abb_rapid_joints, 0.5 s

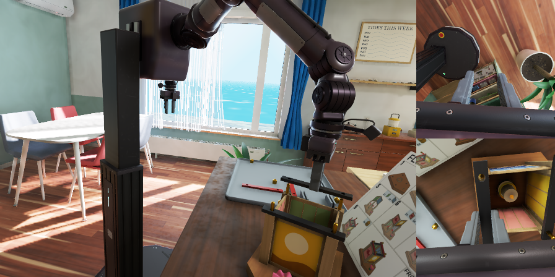R joints 59 122 -111 80 -45 23 -48, 34 -712 194, 0 0 -100, -98 -20 0, 17. L joints 84 69 -105 136 -77 -16 66, 298 235 217, 0 0 -100, 100 1 0, 36. Torso joints 942. Base. Camera -528 -886 422, 70 67 -25, 70 -71 7
T_ROB_R: MoveAbsJ [59.4,122.1,-110.6,79.7,-45.2,23.1,-47.6], vmax, fine, tool0;
T_ROB_R: g_MoveTo 16.9;
T_ROB_L: MoveAbsJ [84.3,68.6,-104.7,135.5,-77.0,-15.8,65.8], vmax, fine, tool0;
T_ROB_L: g_MoveTo 36.2;
Set_torso [941.6];
Set_base [0.0,0.0,0.0];

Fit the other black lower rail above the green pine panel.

T_ROB_R: MoveAbsJ [60.4,120.8,-112.9,78.8,-43.5,22.9,-47.0], vmax, fine, tool0;
T_ROB_R: g_MoveTo 7.9;
Set_base [0.0,0.1,0.0];
